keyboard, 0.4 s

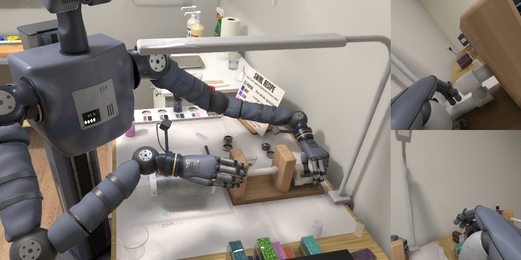R 110 568 662, 76 53 36, 63 -51 -58, 72, tips 15 4 124, 22 90 125, 4 90 125, -13 90 122, -27 90 109. L 435 765 856, 11 90 -42, -25 44 86, 32, tips 15 -23 124, 24 -71 126, 7 -71 125, -10 -41 63, -22 -40 57. Base. Camera 811, 2 56 83, 100 -3 0

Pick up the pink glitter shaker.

L> a4 r26 w12 z2 thumb 1 1 1 middle 0 -1 0 ring 0 0 1 little 1 0 1
